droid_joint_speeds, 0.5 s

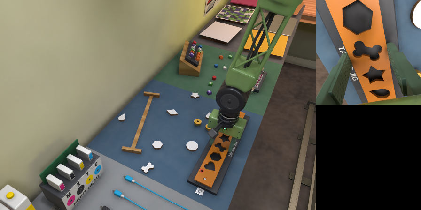R joints -3 29 142 1 9 -88, 551 26 27, 0 0 -100, 100 1 0, 57. Torso joints 602. Base. Camera 449 649 753, 37 -65 -67, -87 -50 -1

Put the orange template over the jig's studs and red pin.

[0.00, 0.03, 0.01, 0.00, -0.04, 0.00, 0.54, 0.000, 0.000, 0.000, 0.000]
